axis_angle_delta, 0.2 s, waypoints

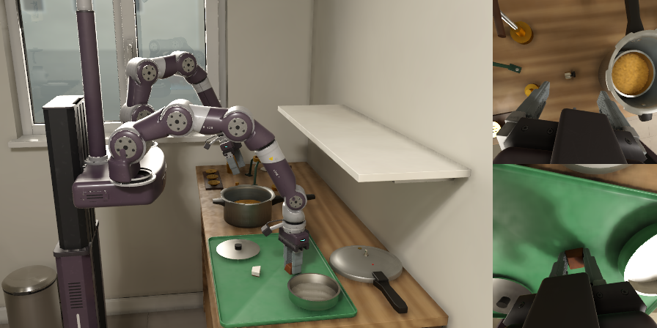R 523 -274 880, 0 0 -100, 32 -95 0, 33. L 446 328 1011, 36 -14 -92, -36 -93 0, 94. Base. Camera 174 -1520 1601, 16 94 -29, 99 -16 0

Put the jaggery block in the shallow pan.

right position: 0.0 0.0 0.0; rotation: -0.27 0.96 0.04 0.2; gripper: 2.3
base: 0.0 0.0 0.0
